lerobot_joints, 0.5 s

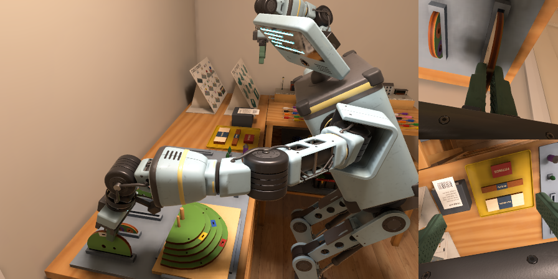R joints 26 142 42 105 149 -98 42, 352 -251 395, 0 0 -100, 0 100 0, 110. L joints 131 54 -105 48 102 -68 -7, 666 567 95, 35 0 -94, 0 100 0, 7. Torso joints 354. Base. Camera 288 1016 635, 21 -86 -46, -97 -23 -2
{"right_j1.pos": 26.1, "right_j2.pos": 142.0, "right_j3.pos": 41.7, "right_j4.pos": 104.9, "right_j5.pos": 148.9, "right_j6.pos": -97.7, "right_j7.pos": 42.1, "right_grip.pos": 100, "left_j1.pos": 130.5, "left_j2.pos": 53.7, "left_j3.pos": -105.2, "left_j4.pos": 48.3, "left_j5.pos": 101.5, "left_j6.pos": -68.3, "left_j7.pos": -6.9, "left_grip.pos": 6, "t1.pos": 354.0, "forward.pos": 0.0, "left.pos": 0.0, "turn_left.pos": 0.0}

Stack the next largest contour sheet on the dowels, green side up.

{"right_j1.pos": 26.1, "right_j2.pos": 141.9, "right_j3.pos": 41.6, "right_j4.pos": 105.0, "right_j5.pos": 148.9, "right_j6.pos": -97.7, "right_j7.pos": 42.1, "right_grip.pos": 100, "left_j1.pos": 138.0, "left_j2.pos": 61.1, "left_j3.pos": -110.3, "left_j4.pos": 65.3, "left_j5.pos": 93.8, "left_j6.pos": -65.3, "left_j7.pos": -7.1, "left_grip.pos": 0, "t1.pos": 354.1, "forward.pos": 0.1, "left.pos": 0.1, "turn_left.pos": 0.0}
